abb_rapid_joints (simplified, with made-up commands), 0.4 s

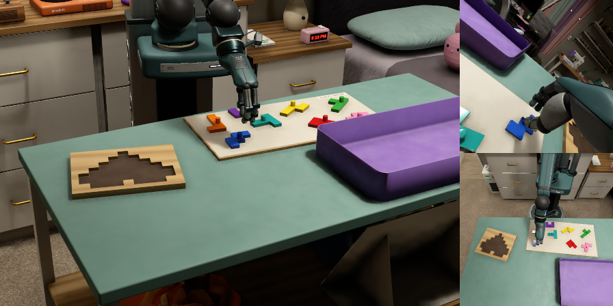R joints -7 21 109 10 1, 632 86 75, 6 1 -100, 99 11 6, 23, tips 15 27 125, 24 65 126, 6 65 126. Torso joints 485. Camera 2045 -248 712, -87 18 -45, 20 98 1
MoveAbsJ [-7.0,20.5,109.1,9.7,0.5], v10, fine, tool0;
g_MoveTo 22.6;
Set_thumb [15.2,27.4,124.5];
Set_index [24.0,64.9,125.5];
Set_middle [6.0,65.1,125.6];
Set_torso [485.2];

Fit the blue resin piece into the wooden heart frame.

MoveAbsJ [-5.6,22.5,105.5,15.2,-0.1], v60, fine, tool0;
g_MoveTo 19.8;
Set_thumb [15.2,28.5,124.5];
Set_index [24.0,64.1,125.5];
Set_middle [6.0,63.7,125.6];
